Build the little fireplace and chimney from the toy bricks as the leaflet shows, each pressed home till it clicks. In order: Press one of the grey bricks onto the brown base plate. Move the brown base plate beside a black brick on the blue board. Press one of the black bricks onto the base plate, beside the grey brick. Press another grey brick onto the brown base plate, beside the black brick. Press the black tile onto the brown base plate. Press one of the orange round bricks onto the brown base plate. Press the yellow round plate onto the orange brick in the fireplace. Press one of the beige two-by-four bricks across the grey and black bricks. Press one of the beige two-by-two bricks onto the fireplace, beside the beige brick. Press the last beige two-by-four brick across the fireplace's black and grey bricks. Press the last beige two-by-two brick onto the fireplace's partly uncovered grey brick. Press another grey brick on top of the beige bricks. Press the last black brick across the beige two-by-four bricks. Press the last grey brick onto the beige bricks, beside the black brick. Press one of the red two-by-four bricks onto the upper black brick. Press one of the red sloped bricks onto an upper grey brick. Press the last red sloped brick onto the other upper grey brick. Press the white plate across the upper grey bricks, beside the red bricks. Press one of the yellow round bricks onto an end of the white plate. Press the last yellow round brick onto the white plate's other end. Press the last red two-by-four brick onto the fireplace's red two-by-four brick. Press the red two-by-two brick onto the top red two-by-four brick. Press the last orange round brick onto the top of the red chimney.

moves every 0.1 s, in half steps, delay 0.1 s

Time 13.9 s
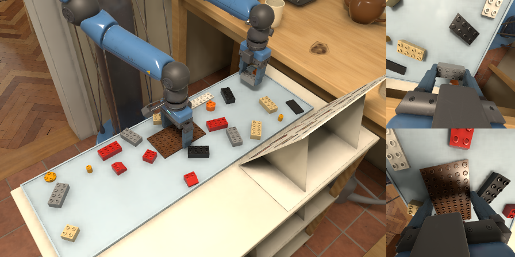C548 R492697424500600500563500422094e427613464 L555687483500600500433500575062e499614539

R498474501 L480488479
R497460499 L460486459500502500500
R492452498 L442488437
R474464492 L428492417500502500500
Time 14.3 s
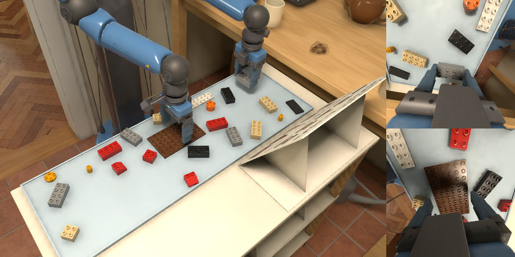C548 R492690424500600500563500422094e426614465 L548684476500600500434500575062e499614539

R454482486 L416498406500504500500
R423494477 L410500400
R400498470 L409500398499502503500
R383500466 L409502398499502503500
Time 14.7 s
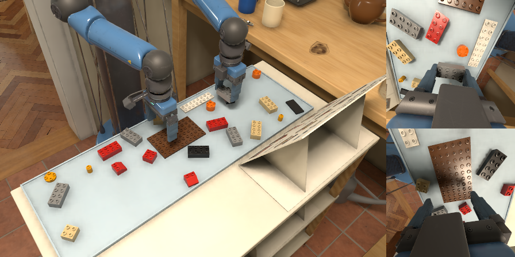C548 R481686421500600500563500422094e419614469 L532684459501600501435500576062e503614532

R380500466 L410506400498502501500
R391502468 L418514409498502501500
R409504474 L430522421498502501500
R437510482 L449524440498502501500
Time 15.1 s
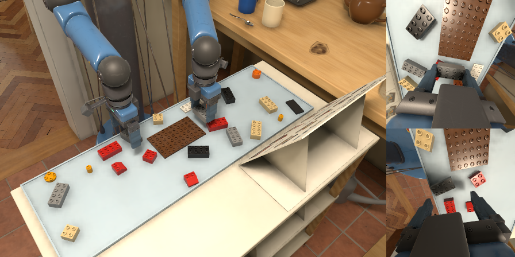C548 R453686413501600500563500422094e411614479 L510687436501600501437500578062e503611515

R465514489 L467522462
R482510494 L484518482
L496510493
hold
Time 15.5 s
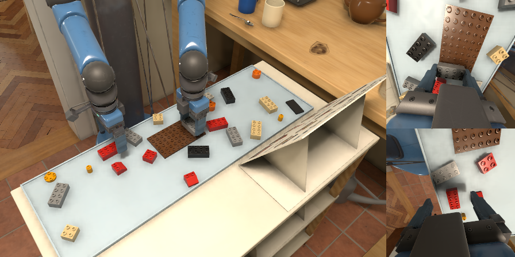C548 R446688411500600500563500422094e411614481 L504691428501600500437500578062e501608505

hold
hold
hold
hold
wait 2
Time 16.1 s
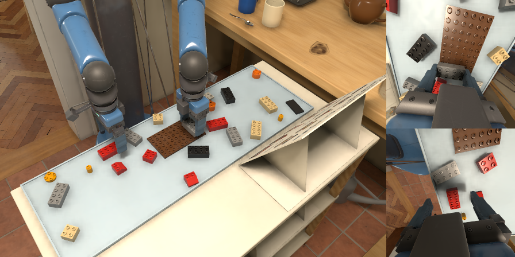C548 R446688411500600500563500422094e411614481 L504691428500600500437500578062e501608504

L501508502
L501512502
L502510499
L501506497
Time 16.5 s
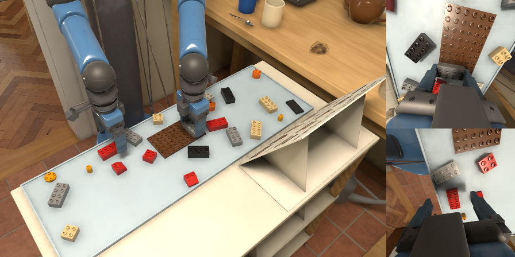C548 R446688411500600500563500422094e411614481 L504693428500600500437500578062e501608504

L500504500
L498504501
L498508501
L499514503
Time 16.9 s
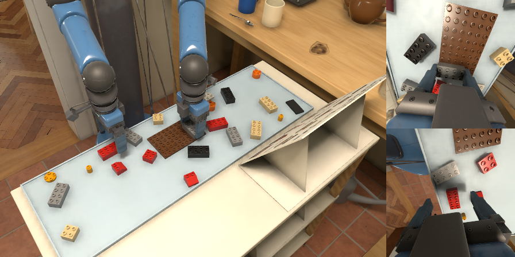C548 R446688411500600500563500422094e411614481 L504694428500600500437500578062e501607503

L499522503
L499530503
L499528503
hold
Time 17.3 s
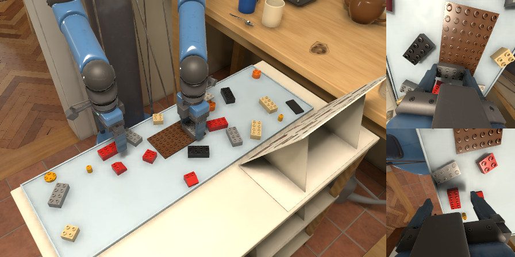C548 R446688412500600500563500422094e411614481 L504695428500600500437500578062e501607502

hold
L499514503
L499502503500500500510
L499500503
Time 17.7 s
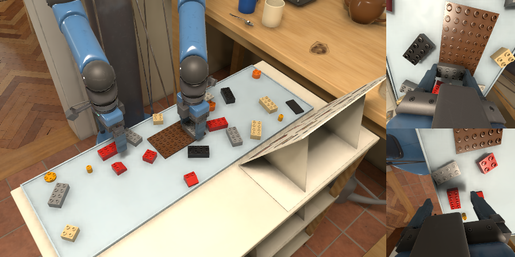C548 R446688411500600500563500422094e411614481 L504695428500600500437500578062e501607502

hold
hold
L498496501
R500492500 L500492500
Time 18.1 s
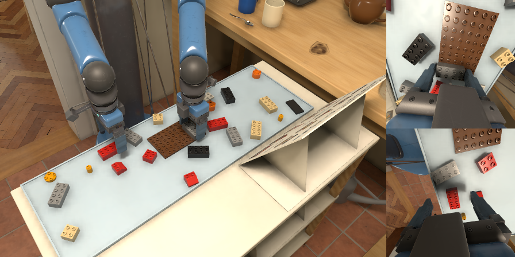C548 R446688411500600500563500422094e411614481 L504695428500600500437500578072e501607503

R500484500 L500486500
R500468500 L501472497
R500456500 L501460494500504500500
R500450500 L505446485500516500500
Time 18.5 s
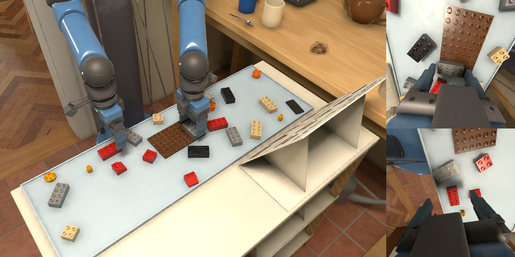C548 R446683411500600500563500422094e410614482 L504690428500600500438500578072e501608504

R500452500 L507438470500528500469
R500464500 L512444450500542500500
R500480500 L517456436503556501500
R500492500 L517470433503556501500
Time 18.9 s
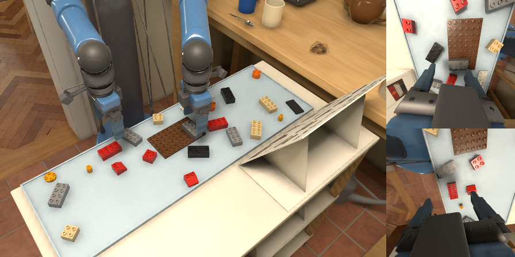C548 R446673411500600500563500422094e410613483 L506678420500600500461500592072e502606500

L515484441500550500500
L510496459497536499500
L505502478497522499500
L502504492
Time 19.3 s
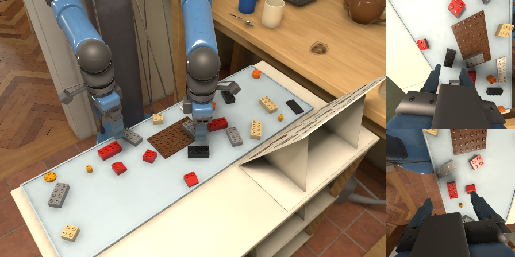C548 R446673411500600500563500422094e410613483 L509675408500600500493500600042e504598486

L501500497500502500500
hold
hold
hold
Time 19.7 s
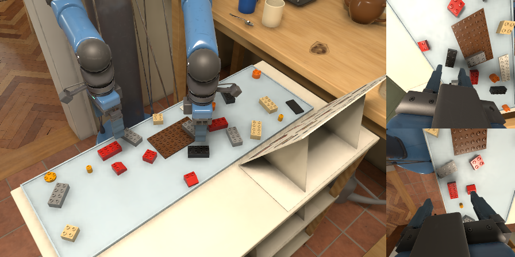C548 R446673411500600500563500422094e410613483 L509675407500600500496500600041e504597484

hold
R500504500 L499504503
R500516500e500518500 L499518503e499518503
R500532500e500536500 L500534500e500536500
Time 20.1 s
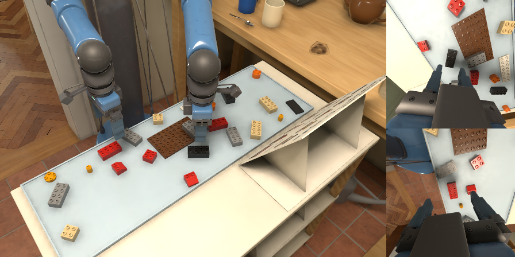C548 R446674411500600500563500422094e410613483 L509676407500600500496500600041e504597485

R500546500e500544500 L500546500e500544500
R500550500e500542500 L502548499e501540497
R500546500e500540500 L500546500e501538497
R500536500e500540500 L499536498e500540500
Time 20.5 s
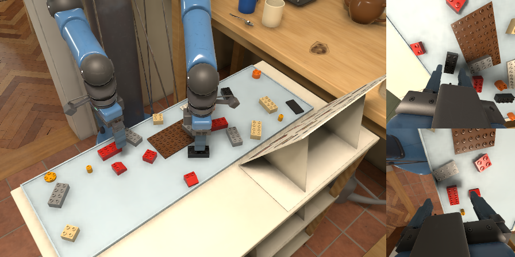C548 R446684411500600500563500422094e410622483 L509687407500600500496500600041e504605484

R500520500e500534500 L500520500e499538506
hold
hold
L500500500
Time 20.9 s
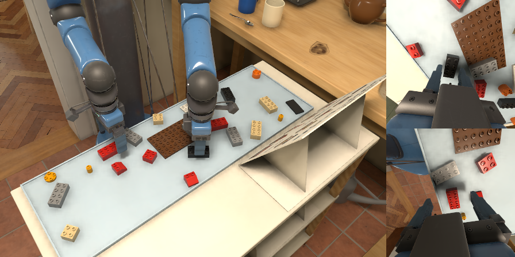C548 R446688411500600500563500422094e410629483 L509690407500600500496500600041e504612485

hold
hold
L498512501500502500500
L498522501
L498524501500502500500
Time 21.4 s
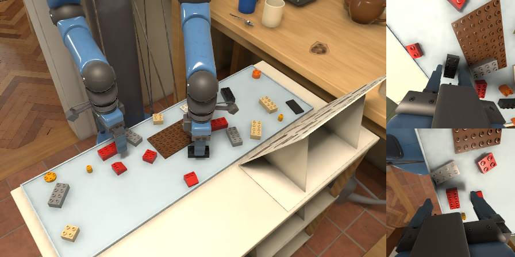C548 R446688411500600500563500422094e410629483 L509691407500600500496500600041e504612484

L500522500
L500516500
L500508500500500500460
hold
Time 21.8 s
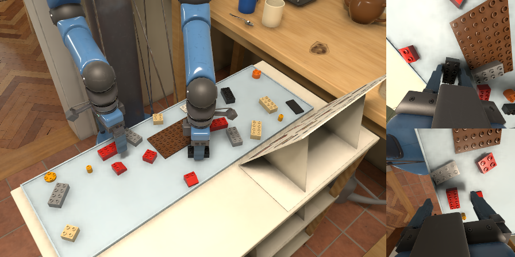C548 R446688411500600500563500422094e410629483 L509696407500600500497500600041e504610482

hold
hold
hold
hold
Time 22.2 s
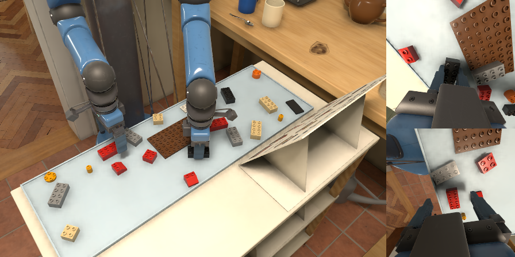C548 R446688411500600500563500422094e410629483 L509697407500600500497500600030e504610482

L500498500
L500492500
L499484503500498500500
L493472507500488500500
L484460512500476500500
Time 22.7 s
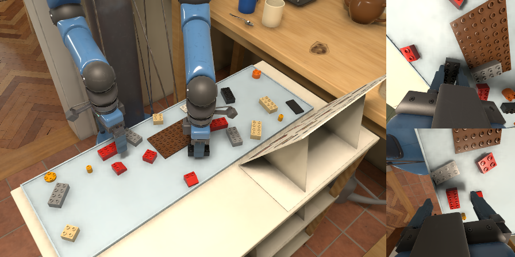C548 R446688411500600500563500422094e410629483 L508694408500600500495500600030e504611483

L472464524500458500500
L462472530500444500500
L462484533500440500500
L464496529500444500500
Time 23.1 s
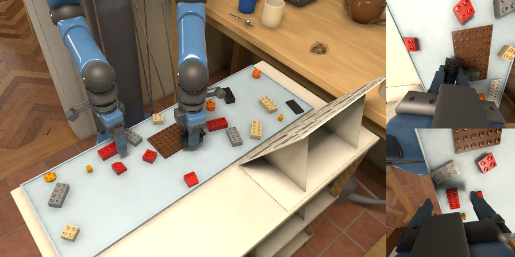C548 R446688411500600500563500422094e410629483 L502687413500600500461500592030e501617492

L473504521501460502500
L484504512501476502500
L494504506500488500500
hold
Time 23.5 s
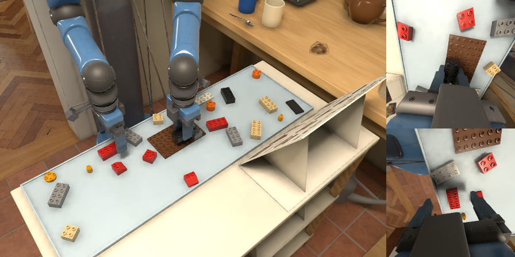C548 R446688411500600500563500422094e410629483 L497687417500600500438500578030e499620497

hold
hold
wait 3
L499508498
L499516498
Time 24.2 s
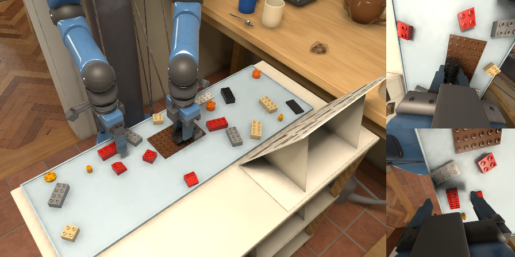C548 R446688411500600500563500422094e410629483 L497688417500600500437500578030e499620497

L498516501
L498512501
L501512502
L501514502
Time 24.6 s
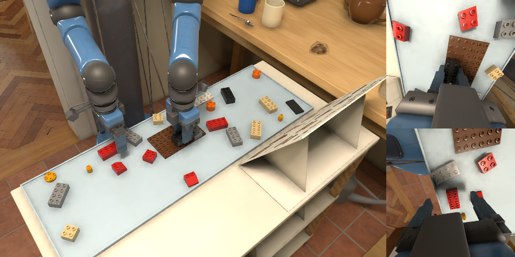C548 R446688411500600500563500422094e410629483 L497691417500600500437500578030e499619496

L501512502
L500508500
L500506500
L500506500
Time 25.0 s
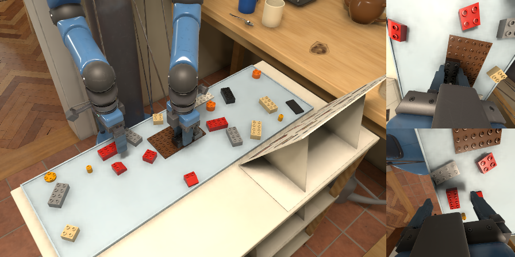C548 R446688411500600500563500422094e410629483 L497694417500600500437500578030e499619496

L500508500
L500512500
L501520502
L501528502
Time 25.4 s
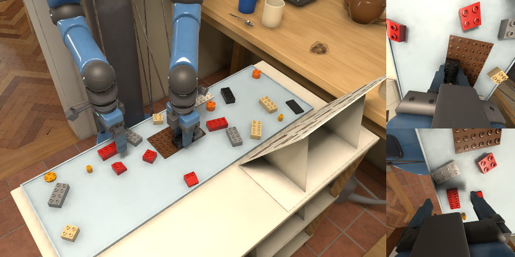C548 R446688411500600500563500422094e410629483 L497694417500600500437500578030e499619495

L501528502
R501502497
hold
hold
L499512503
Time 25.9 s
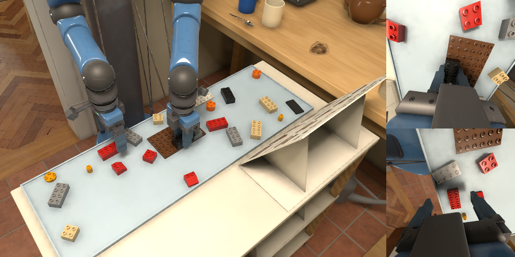C548 R446688412500600500563500422094e410629483 L497695417500600500437500578030e499618495

L498502504500500500510
L497500502
L498498501
hold
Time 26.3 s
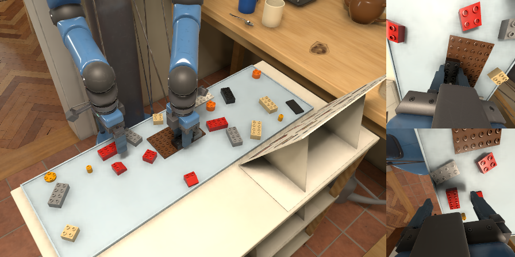C548 R446688411500600500563500422094e410629483 L497695417500600500437500578030e499619496

hold
hold
hold
L500490500
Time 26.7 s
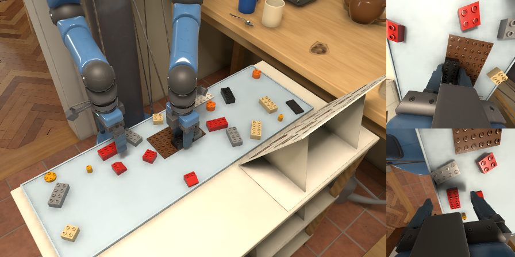C548 R446688411500600500563500422094e410629483 L497695418500600500437500578040e499619496

R503500501 L500476500
R511496510500496500500 L501462502
R520494521500488500479 L508454505
R535502535502478499500 L523466511500502500500
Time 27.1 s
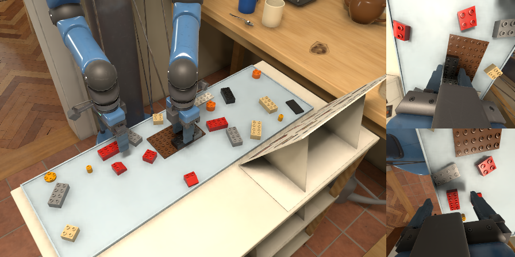C548 R448688412500600500565500424094e410629483 L497689418500600500437500578040e499620497

R548510543502474499500 L543484520500504500533
R541512536500478500500 L569496533503506501500
R526512524500484500500 L593500541502508499500
R513508510 L608502549500508500500
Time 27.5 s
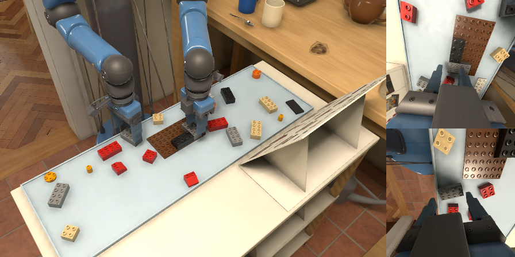C548 R456689420500600500576500435073e407628483 L506685422500600500440500580040e502622502

R505502504501498497500 L615500554500510500500
L616500555500510500500
L616500555502510499500
L617500553501510497500
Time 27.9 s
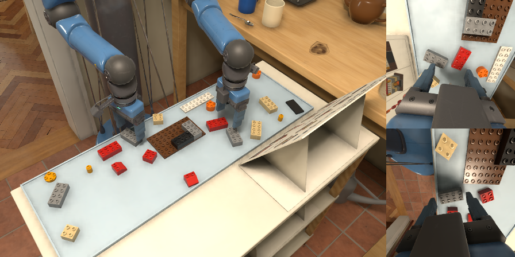C548 R458690421501600500578500438073e406628483 L535685435499600500447499585073e509625510

L617500553501510497500
L618500554500508500500
L618500554500508500500
R500500500 L617500553501510497500
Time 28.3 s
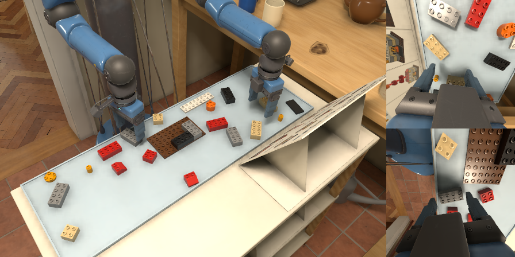C548 R458690421501600500578500438073e406628483 L558685445499600500452500588073e516624513

L614502552501510497500
L603510545501508497500
L584520537502506499500
L558522525502504499500
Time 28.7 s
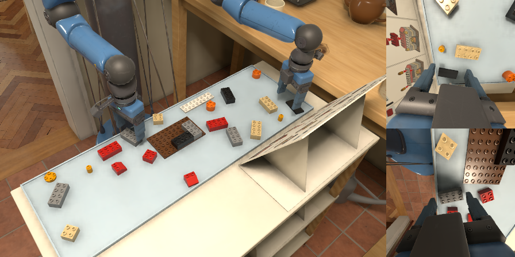C548 R458690421501600500578500438073e406628483 L585687457499600500459500591073e527622512

L534518514499504498500
L515510505499502498500
hold
L500500500
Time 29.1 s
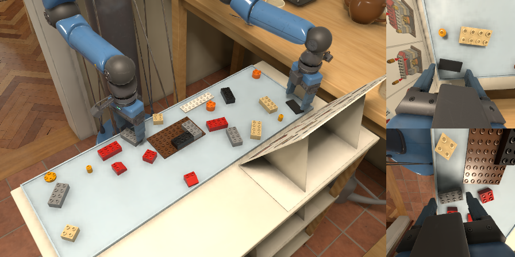C548 R458690421501600500578500438073e406628483 L592690459499600500461500592073e532619511

hold
hold
R499510498498494501500
R496522498499490503500
R497526499
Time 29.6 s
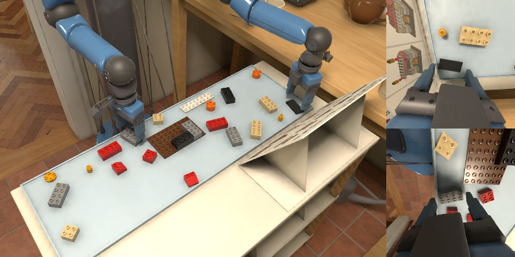C548 R458691421500600500579500439073e406628483 L592690459500600500461500592073e532619511

R500522500
R500514500
R500508500500500500460
R500502500500500500460
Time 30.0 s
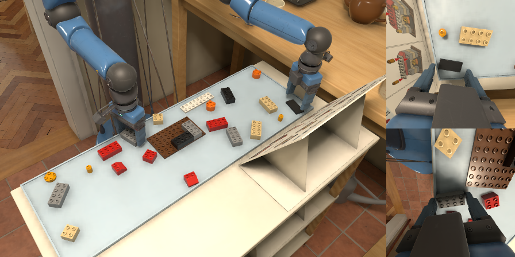C548 R457696421499600500581501441073e407628482 L592690459500600500461500592073e532619511

R500500500499500498460
hold
R500500500500500500460
R500500500500500500490
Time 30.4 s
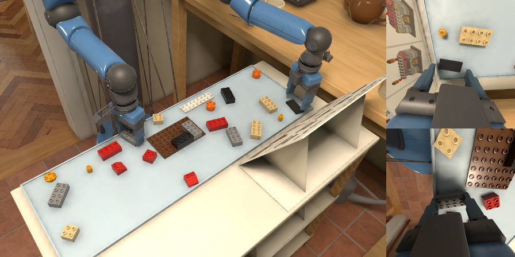C548 R457697421500600500581500441063e407628482 L592690459500600500461500592073e532619511

R500498500500500500490
R500490500500500500490 L500494500500492500500
R504482500 L500490500500480500468
R517468497500504500500 L500494500500464500500
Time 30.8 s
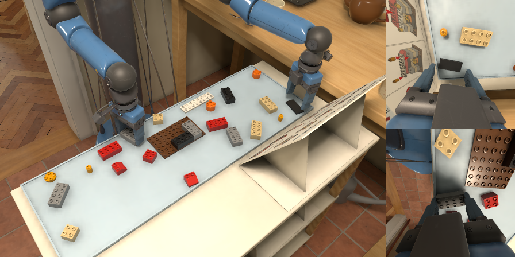C548 R458695421500600500581500441062e407628482 L592690459500600500456500590073e532619511

R536456490500510500500 L500498500500448500500
R565460484500518500500 L500500500500432500500
R587472477502522499500 L500500500500422500500
R590486475503524501500 L500500500500418500500
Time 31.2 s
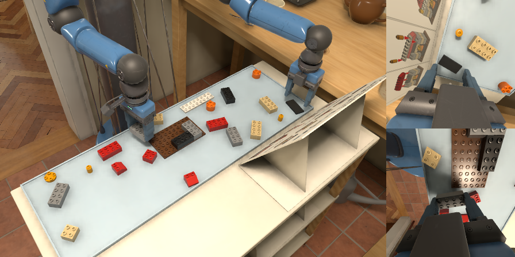C548 R468687418500600499574500433062e411629477 L592689460500600500422500562056e532619511

R582496477500522500500 L502500499500418500500
R562504486499516498500 L500500500500416500500
R537506491499510498500 L498498501500418500500
R514504496 L498498501500428500500
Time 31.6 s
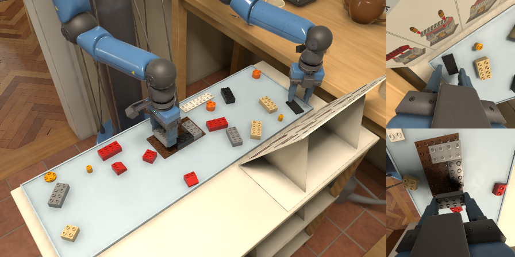C548 R484687413500600500564500423062e423629465 L592689459500600500400500502041e532619511

R502502499500502500500 L498498501500440500500
L500504500500458500500
L500508500500476500500
L500506500500490500500
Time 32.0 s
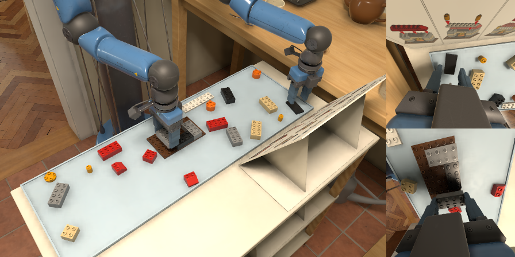C548 R485687413500600500563500422062e424629464 L592690459500600500407500463041e532619511

L500502500
L500500500500500500500
hold
hold
R497508499
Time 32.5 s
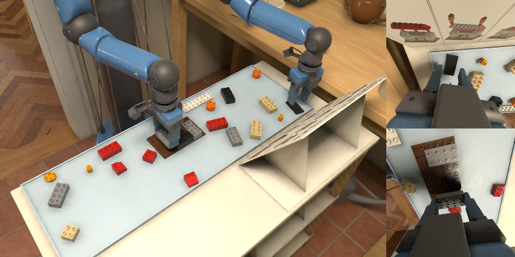C548 R485687413500600500563500422062e424629464 L592690459500600500408500461041e532619511

R497516499
R497516499501500497500
R498512501
R501512502500500500500
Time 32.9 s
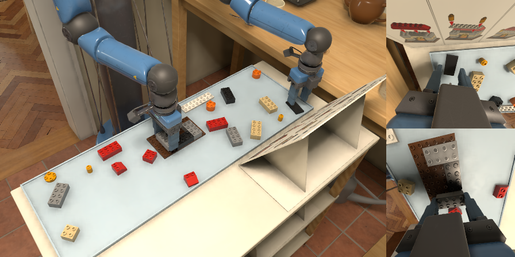C548 R485690413501600500563500422062e424629464 L592691459500600500408500461041e532619511

R501514502
R501512502
R500508500
R500506500
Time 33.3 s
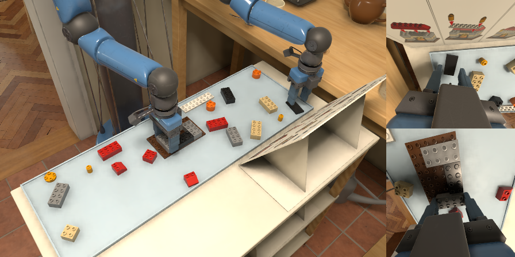C548 R485693413500600500563500422062e424629464 L592690459500600500408500461041e532619511

R500506500
R500508500
R500512500
R500520500
